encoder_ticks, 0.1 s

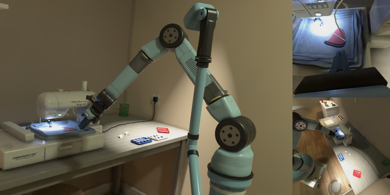R joints -49 38 17 106 -110 12 -72, 539 679 121, 35 54 -76, 84 -54 0, 3. Camera -942 473 526, 99 -8 -15, -6 -99 10
1488,2483,2236,3255,799,2181,1225,3

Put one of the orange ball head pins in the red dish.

1477,2444,2204,3275,851,2154,1186,5
